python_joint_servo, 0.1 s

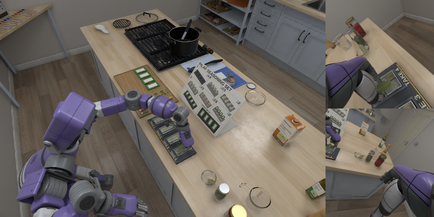R joints 154 72 -75 121 -85 100 -131, 414 -270 1170, 0 0 -100, 100 0 0, 96, tips 15 -12 123, 21 106 124, 4 106 125, -13 107 122. L joints 124 25 -85 58 101 -74 -28, 646 109 965, -10 18 -98, -49 85 21, 11, tips 15 -28 124, 15 -64 126, 6 -44 69, -10 -41 61. Torso joints 365. Base. Camera 539 -464 1953, 0 66 -75, 100 0 0
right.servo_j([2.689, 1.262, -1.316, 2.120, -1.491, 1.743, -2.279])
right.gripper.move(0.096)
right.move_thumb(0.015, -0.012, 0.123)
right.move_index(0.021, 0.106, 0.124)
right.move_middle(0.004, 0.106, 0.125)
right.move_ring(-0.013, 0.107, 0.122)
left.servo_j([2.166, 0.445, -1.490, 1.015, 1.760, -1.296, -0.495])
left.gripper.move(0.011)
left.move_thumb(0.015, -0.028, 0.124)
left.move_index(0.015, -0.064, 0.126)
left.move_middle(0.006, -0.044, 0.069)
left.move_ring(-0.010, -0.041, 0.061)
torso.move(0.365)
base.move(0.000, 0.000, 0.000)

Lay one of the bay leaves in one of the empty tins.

left.servo_j([2.159, 0.449, -1.491, 1.027, 1.755, -1.287, -0.488])
left.gripper.move(0.000)
left.move_thumb(0.016, -0.032, 0.123)
left.move_index(0.016, -0.060, 0.125)
